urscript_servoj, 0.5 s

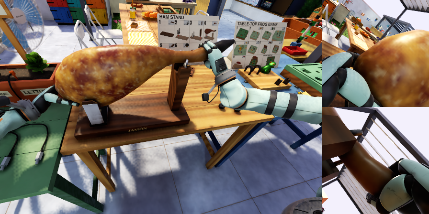R joints 38 95 -40 118 -51 -62 149, 593 -344 277, 100 3 -8, 7 29 95, 0, tips 12 32 100, 14 48 101, 4 40 99. L joints 76 66 -74 95 -135 -20 -45, 613 84 159, -10 -99 -6, -100 9 2, 81, tips -2 1 103, 12 -95 100, -2 -93 104. Torso joints 163. Base. Head -21 34. Camera 206 -33 475, 62 -30 -73, -35 -93 9
servoj([0.6707, 1.6574, -0.6895, 2.0657, -0.8871, -1.0822, 2.5936]) # right
rq_move(255) # right
set_thumb([0.012, 0.032, 0.100]) # right
set_index([0.014, 0.048, 0.101]) # right
set_middle([0.004, 0.040, 0.099]) # right
servoj([1.3217, 1.1502, -1.2944, 1.6616, -2.3609, -0.3468, -0.7796]) # left
rq_move(0) # left
set_thumb([-0.002, 0.001, 0.103]) # left
set_index([0.012, -0.095, 0.100]) # left
set_middle([-0.002, -0.093, 0.104]) # left
set_torso([0.163])
set_base([0.000, 0.000, 0.0000])
set_head([-0.3667, 0.5922])

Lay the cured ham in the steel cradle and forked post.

servoj([0.6776, 1.6359, -0.7373, 2.0634, -0.8920, -1.1134, 2.5963]) # right
set_thumb([0.019, 0.063, 0.081]) # right
set_index([0.017, 0.032, 0.094]) # right
set_middle([0.004, 0.038, 0.099]) # right
servoj([1.2986, 1.1243, -1.2927, 1.6368, -2.3688, -0.3815, -0.8011]) # left
rq_move(41) # left
set_thumb([0.013, -0.045, 0.100]) # left
set_index([0.016, -0.063, 0.106]) # left
set_middle([0.003, -0.070, 0.106]) # left
set_torso([0.168])
set_base([0.000, 0.000, -0.0001])
set_head([-0.3676, 0.5942])
